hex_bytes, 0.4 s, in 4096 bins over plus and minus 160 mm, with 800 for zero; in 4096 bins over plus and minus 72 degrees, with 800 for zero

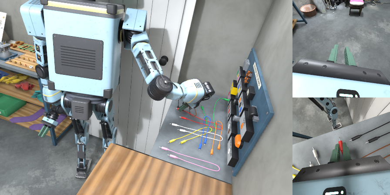R 296 751 978, -48 85 21, 40 0 91, 10. L -606 1094 994, -33 55 -77, -84 20 50, 22. Base. Camera 1598, 6 58 82, 99 -11 0

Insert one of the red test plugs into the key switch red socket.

73887769D67D80AA76FF2800800800800800800CCE800800800
